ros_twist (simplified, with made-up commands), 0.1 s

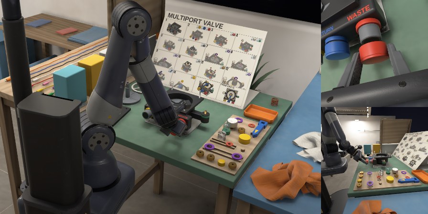R 371 -174 58, 72 3 -69, -21 -95 -25, 44. Base. Camera -908 -519 870, 84 27 -48, 32 -95 4

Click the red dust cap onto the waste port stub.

twist: {linear: {x: 0.044, y: -0.010, z: 0.001}, angular: {x: 0.00, y: 0.00, z: 0.00}}
gripper: {position: 0.034}
cmd_vel: {linear: {x: 0.000, y: 0.000}, angular: {z: 0.00}}
